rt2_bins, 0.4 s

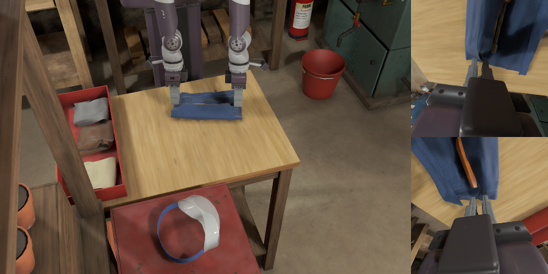R 423 -92 846, 21 -7 -98, 93 -28 22, 16. L 495 120 847, 24 -6 -97, -93 27 -24, 13. Base. Camera 1555 -219 1874, -66 14 -74, 23 97 -3

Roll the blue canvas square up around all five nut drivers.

0 125 129 130 128 131 128 190 126 129 130 129 131 128 200 128 128 128
